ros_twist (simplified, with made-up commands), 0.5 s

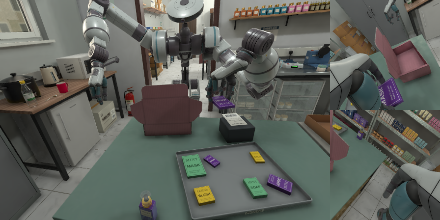R 657 -450 170, 0 0 -100, 100 0 0, 16, tips 21 33 153, 23 83 155, 9 54 93. L 740 143 200, 2 -3 -100, -28 96 -4, 42, tips 22 -15 153, 22 -98 154, 9 -56 79. Base. Camera 1409 -11 479, -89 -12 -45, -10 99 -7

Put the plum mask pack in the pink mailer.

right_twist: {linear: {x: 0.000, y: 0.000, z: 0.000}, angular: {x: 0.00, y: 0.00, z: 0.00}}
right_gripper: {position: 0.016}
right_thumb: {thumb_x: 0.000, thumb_y: 0.000, thumb_z: 0.000}
right_index: {index_x: 0.000, index_y: 0.000, index_z: 0.000}
right_middle: {middle_x: 0.000, middle_y: 0.000, middle_z: 0.000}
left_twist: {linear: {x: -0.152, y: -0.114, z: 0.094}, angular: {x: 0.02, y: 0.01, z: -0.02}}
left_gripper: {position: 0.027}
left_thumb: {thumb_x: 0.000, thumb_y: 0.000, thumb_z: 0.000}
left_index: {index_x: 0.000, index_y: 0.000, index_z: 0.000}
left_middle: {middle_x: 0.000, middle_y: 0.000, middle_z: 0.000}
cmd_vel: {linear: {x: 0.000, y: 0.000}, angular: {z: 0.000}}
